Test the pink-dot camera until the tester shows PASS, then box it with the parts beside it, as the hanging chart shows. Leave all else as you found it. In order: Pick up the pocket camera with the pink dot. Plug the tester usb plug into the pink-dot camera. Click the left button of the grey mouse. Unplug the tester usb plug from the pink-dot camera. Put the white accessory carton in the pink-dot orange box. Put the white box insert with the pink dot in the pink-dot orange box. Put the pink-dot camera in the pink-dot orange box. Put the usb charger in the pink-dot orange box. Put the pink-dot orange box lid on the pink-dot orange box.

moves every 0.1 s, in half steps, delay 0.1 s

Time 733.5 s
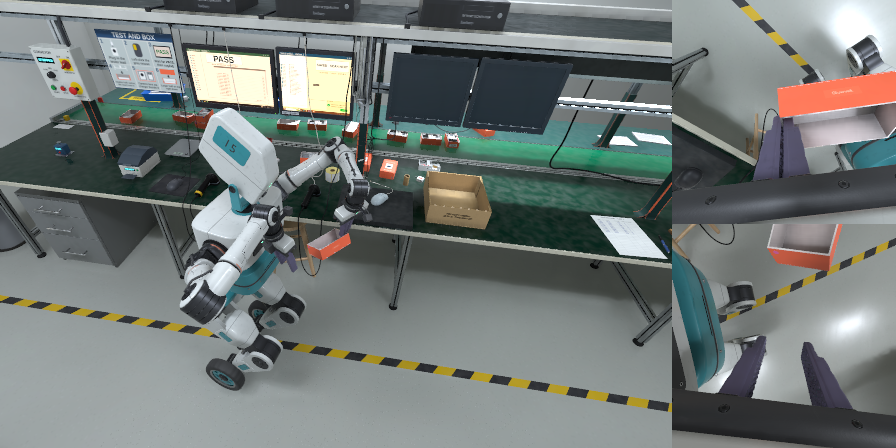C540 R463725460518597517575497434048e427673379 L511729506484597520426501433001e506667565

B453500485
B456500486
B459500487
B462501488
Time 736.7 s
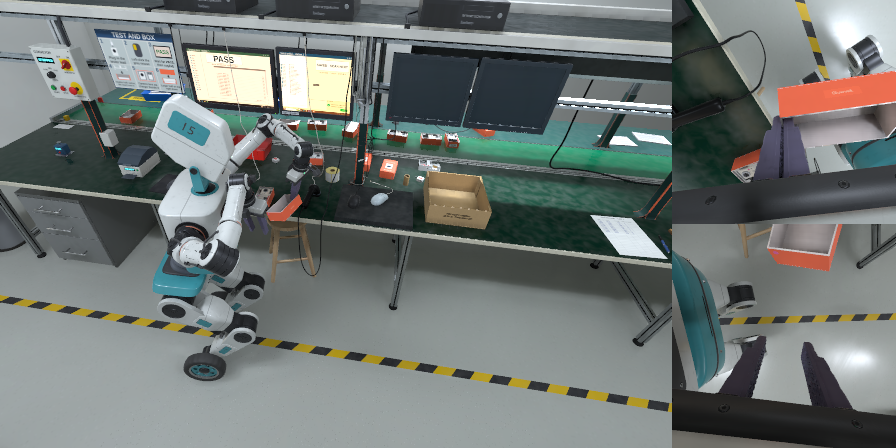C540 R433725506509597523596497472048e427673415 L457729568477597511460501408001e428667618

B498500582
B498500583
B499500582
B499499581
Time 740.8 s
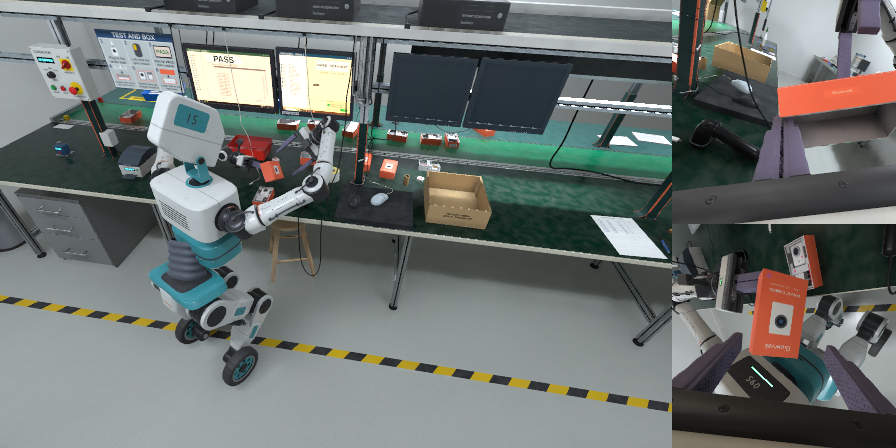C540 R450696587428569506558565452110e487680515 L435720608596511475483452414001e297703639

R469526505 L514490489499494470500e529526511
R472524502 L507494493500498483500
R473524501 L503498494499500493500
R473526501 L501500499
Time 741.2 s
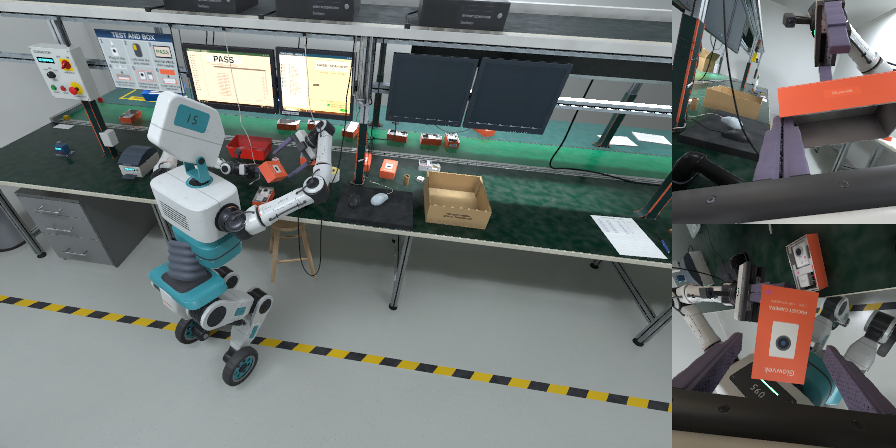C540 R444701589427568506557565450110e488682515 L438718605597488478475456414001e303707641

R472526502
R473524504
R477522502
R482518501
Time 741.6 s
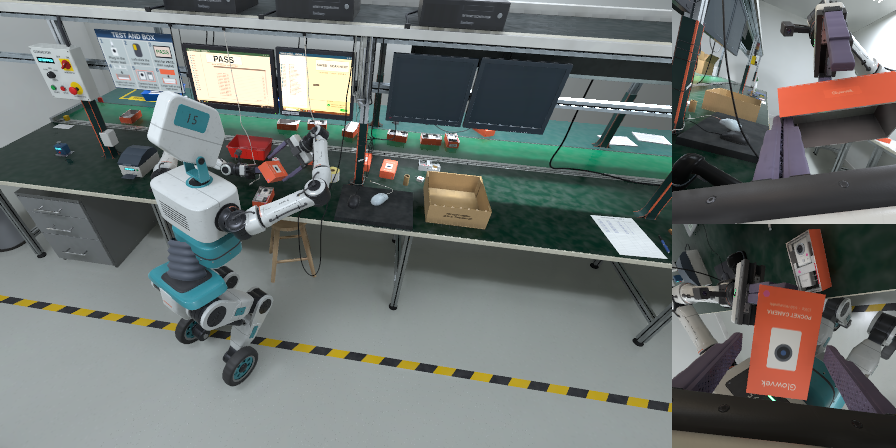C540 R437707590427568506557565450110e489684514 L439718605597487478475455414001e304708641

R489510500
hold
hold
R500500500500500500469
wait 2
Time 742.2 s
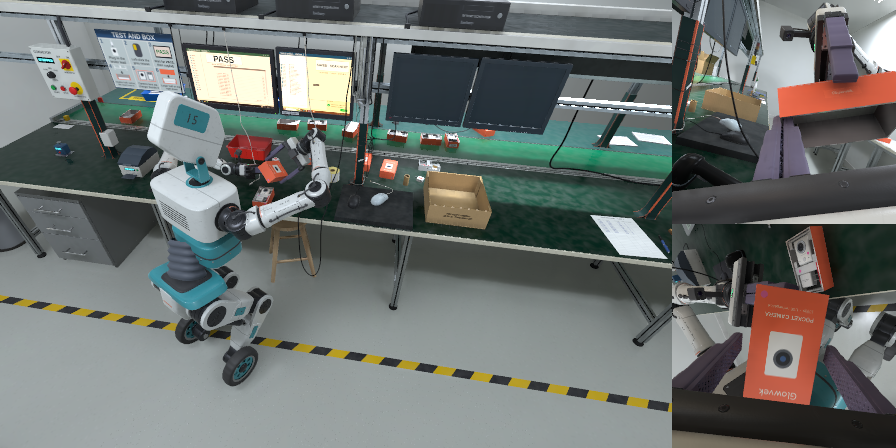C540 R435709590427568506557566450110e489685514 L439718605597487478475455414001e304708641

hold
hold
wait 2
R500500500500500500494
hold
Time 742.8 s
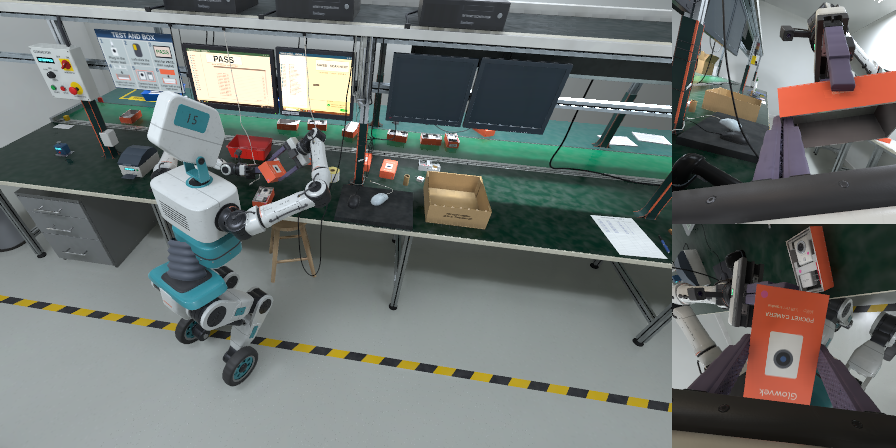C540 R435709590427568506556566450084e489685514 L439718605597487478475455414001e304708641

hold
L500500500500500500521
hold
hold
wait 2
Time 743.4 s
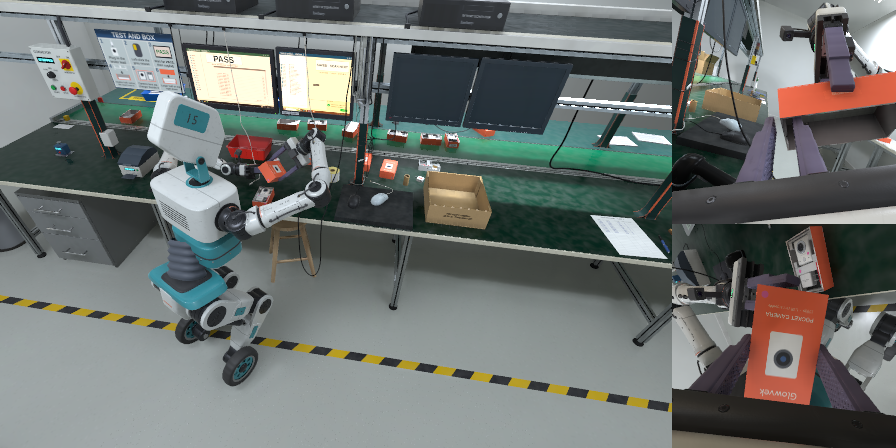C540 R435710590427568506556566450082e489685514 L439718605597487478475456414022e304708641

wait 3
L493500501
L474504505
L453506512
L433506520500498500500
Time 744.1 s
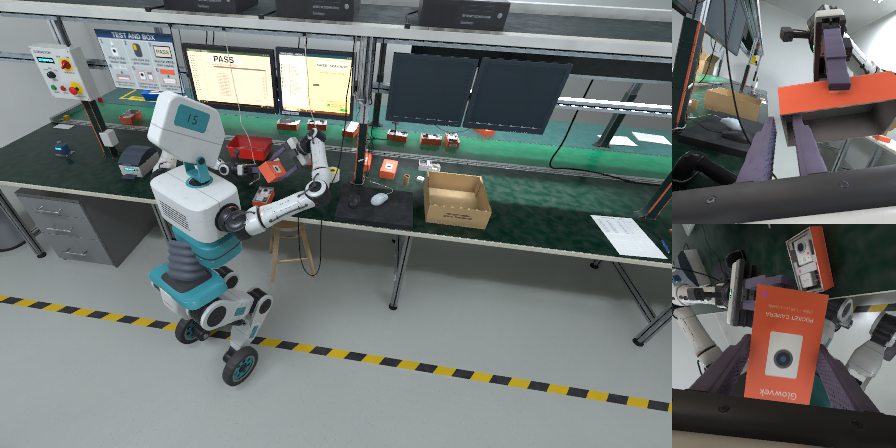C540 R435710590427568506556566450082e489685514 L435718606597487479475455414022e301708641

L424498539499492496500
L426484568495486489500
R503504503500500497500 L429474588492480486500e420502457
R505514509504498490500 L429472596492476486500e430500456
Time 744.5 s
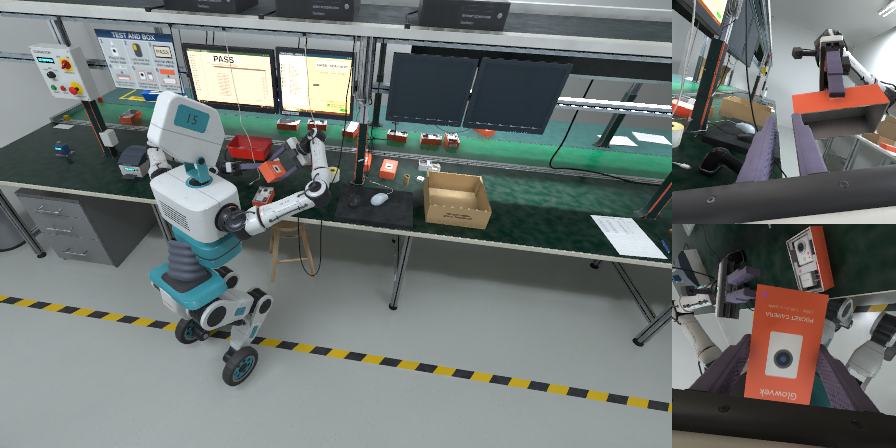C540 R435710590427568506557565450082e489685514 L419717617597482487480454413022e282711633

R505528517510494482500 L430470598493476484500e440502455
R508542528513492471500e488482517 L431470599492476483500e449504458
R513554537516490462500e484478521 L434472591493478484500
R516566543518486455500e481478529 L445476575493482487500
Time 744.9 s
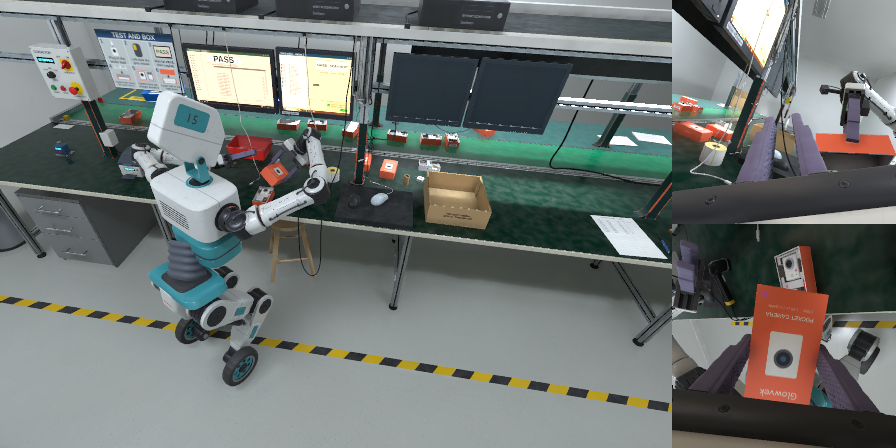C540 R437717595439579509570558458082e488683516 L403710639595470506490451413022e268711623

R520570547518484449500 L459482556495486491500
R522570549518482447500 L475488535497492494500
R520568547514482448500 L487496518499496496500
R519562546511482451500
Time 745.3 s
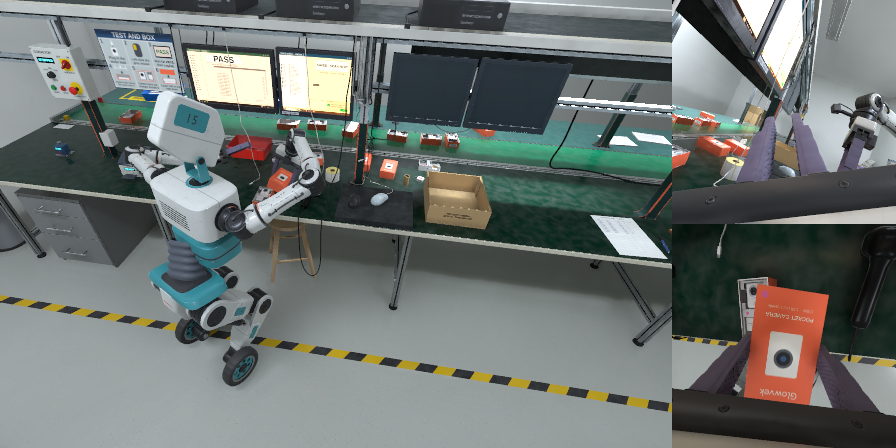C540 R441732605471595514592531475082e483679523 L396707649593465515494449414022e263712618

R518552539508484456500
R514540529506488466500
R508528520503492477500e481488518
R505516511502496487500
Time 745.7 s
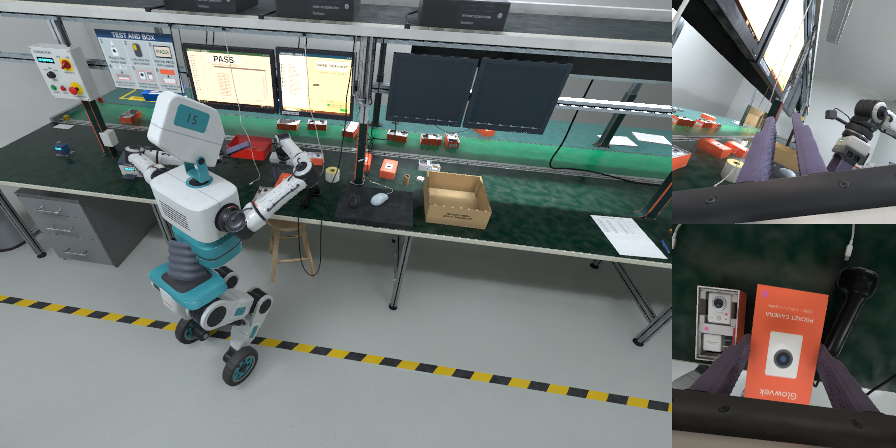C540 R444743612498599517599504486082e477676532 L395707650592464515494449414022e263712618

R503506506500498494500 L500500500
hold
hold
hold
R484504501501500501500
